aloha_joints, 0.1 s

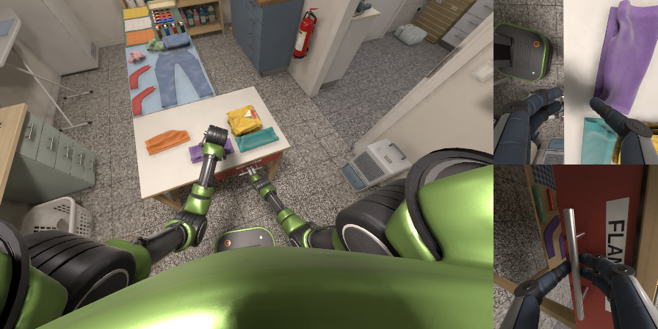R joints -17 -6 71 -2 -43 6, 529 -95 724, 87 20 -45, 44 9 89, 8, tips 0 -13 145, 12 12 146, -12 12 146. L joints -23 12 100 -20 -78 -149, 554 58 942, -3 0 -100, 99 17 -3, 41, tips 0 29 145, 12 -28 147, -12 -28 147. Torso joints 698. Base. Head -9 63. Camera 96 -10 1683, 45 -7 -89, -15 -99 0
[-0.403, 0.201, 1.738, -0.354, -1.369, -2.604, 0.32, 0.000, 0.029, 0.145, 0.012, -0.028, 0.147, -0.012, -0.028, 0.147, -0.303, -0.098, 1.246, -0.041, -0.744, 0.108, 0.06, 0.000, -0.013, 0.145, 0.012, 0.012, 0.146, -0.012, 0.012, 0.146, 0.698, 0.000, 0.000, 0.000, -0.152, 1.100]

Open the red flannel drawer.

[-0.403, 0.201, 1.738, -0.354, -1.369, -2.604, 0.32, 0.000, 0.029, 0.145, 0.012, -0.029, 0.146, -0.012, -0.028, 0.146, -0.303, -0.098, 1.246, -0.041, -0.744, 0.108, 0.01, 0.000, -0.009, 0.145, 0.012, 0.008, 0.146, -0.012, 0.008, 0.146, 0.698, 0.000, 0.000, 0.000, -0.152, 1.100]
